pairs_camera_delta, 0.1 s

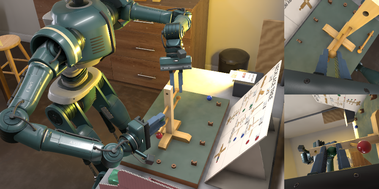R 62 84 1042, 73 -47 50, 8 78 62, 21. L 127 -19 1157, 7 98 17, -100 6 6, 16. Base. Camera 853, -6 -81 -58

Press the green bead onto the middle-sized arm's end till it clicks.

R: position x=-1 y=+1 z=-2 rotation rx=-0.1 ry=+0.0 rz=+0.1 grip=-21 | L: position x=+0 y=+1 z=+0 rotation rx=+0.1 ry=-0.1 rz=+0.0 grip=-16 | base forward=+0 left=+0 turn_left=+0.0
